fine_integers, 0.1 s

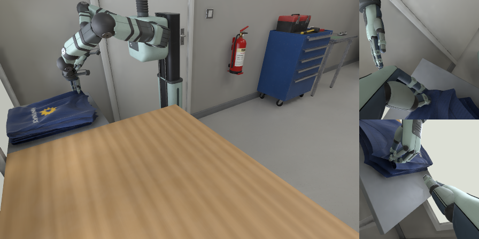R 425 -139 124, -1 0 -100, 95 33 -1, 24, tips 46 87 62, 22 121 81, 4 127 88, -15 122 82. L 479 16 84, -1 1 -100, 18 98 0, 0, tips 12 -30 105, 18 -42 106, 3 -41 106, -11 -39 102. Base. Camera 572 1156 517, -47 -71 -52, -83 55 0
42464,-13896,12352,-18196,-25547,46,2393,4643,8729,6227,2221,12081,8121,374,12683,8842,-1502,12190,8170,47886,1640,8353,-2797,-31216,-88,0,1248,-3044,10532,1758,-4243,10558,264,-4114,10612,-1071,-3915,10219,0,0,0

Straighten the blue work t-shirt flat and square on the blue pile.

42466,-13902,12350,-18197,-25547,44,2411,4661,8698,6248,2254,12056,8123,403,12940,8479,-1521,12149,8187,47670,1396,7465,-2789,-31221,-81,27,1709,-6659,8542,1551,-2146,9459,446,-2958,9957,-1050,-3886,10178,11,-2,1
